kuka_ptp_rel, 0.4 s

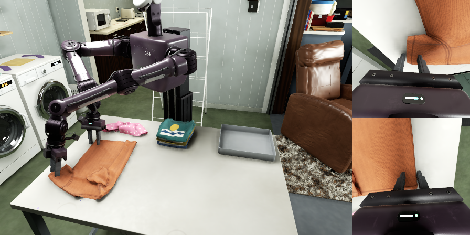R joints 95 27 -117 106 -54 -13 -44, 469 -54 817, 23 14 -96, 50 -86 0, 32. L joints 84 -17 -132 20 -56 19 -39, 696 7 816, 31 3 -95, 0 100 4, 33. Torso joints 699. Base. Camera 876 901 1513, -63 -59 -51, -67 74 -1

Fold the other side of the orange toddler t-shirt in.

R: PTP_REL {A1 -0.23, A2 -0.43, A3 -0.18, A4 -0.56, A5 -0.16, A6 0.01, A7 -0.09}
R: GRIP(26.7)
L: PTP_REL {A1 0.15, A2 0.09, A3 0.15, A4 0.29, A5 -0.10, A6 -0.32, A7 0.02}
L: GRIP(27.6)
